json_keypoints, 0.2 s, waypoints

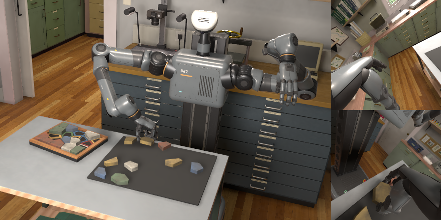R 339 -172 37, -1 1 -100, -36 93 1, 39, tips 17 8 124, 27 82 125, 6 44 71, -13 40 63. L 371 401 384, 0 0 -100, -96 -29 0, 96, tips 17 13 122, 29 -106 123, 6 -107 125, -18 -107 121. Base. Camera 1947 373 990, -87 -25 -42, -30 95 6
{"right": {"points": [339.7, -173.7, 157.3, 349.3, -199.7, 37.0, 328.5, -145.0, 37.7], "thumb": [16.7, 8.2, 123.7], "index": [26.8, 82.4, 125.3], "middle": [5.6, 44.0, 70.6], "ring": [-13.2, 40.3, 62.7]}, "left": {"points": [370.8, 401.0, 503.9, 315.3, 384.1, 383.9, 426.2, 417.8, 383.8], "thumb": [16.9, 12.7, 122.0], "index": [29.1, -106.0, 123.5], "middle": [5.6, -106.9, 124.6], "ring": [-18.0, -107.0, 121.0]}, "base": [0.0, 0.0, 0.000]}

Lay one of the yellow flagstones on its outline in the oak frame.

{"right": {"points": [339.9, -173.6, 177.2, 346.7, -192.6, 56.9, 331.2, -152.0, 57.5], "thumb": [17.6, 14.8, 123.6], "index": [25.8, 75.4, 125.1], "middle": [5.6, 43.9, 67.6], "ring": [-13.2, 40.3, 59.7]}, "left": {"points": [370.4, 401.2, 504.0, 314.9, 384.3, 384.0, 425.9, 418.0, 383.9]}}
